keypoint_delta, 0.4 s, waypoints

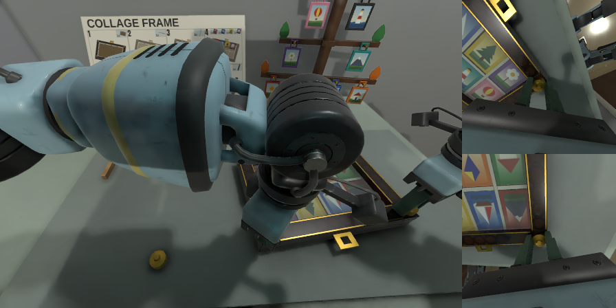R 328 308 180, -1 100 2, 94 0 34, 25. L 65 305 132, 0 100 0, -63 0 -78, 25. Base. Camera 371, 0 70 71, 100 0 0

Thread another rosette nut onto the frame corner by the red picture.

R501501499511500535492500462 L499499501488500536510500464 B500500500
